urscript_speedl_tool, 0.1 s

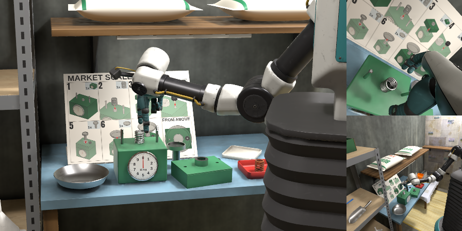R -78 456 1627, 0 100 1, -14 0 99, 76, tips 15 1 124, 24 93 126, 6 92 125, -10 40 63, -21 39 58. Base. Camera 620, 0 26 97, 100 -1 0

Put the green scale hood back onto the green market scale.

speedl(in_tool([-0.221, -0.036, 0.033, 0.02, 0.03, -0.14]), a=5)
rq_move(52)
set_thumb([0.000, 0.000, 0.000])
set_index([0.000, 0.000, 0.000])
set_middle([0.000, 0.000, 0.000])
set_ring([0.000, -0.001, 0.014])
set_little([0.000, 0.000, 0.000])
set_base([0.000, 0.000, 0.00])
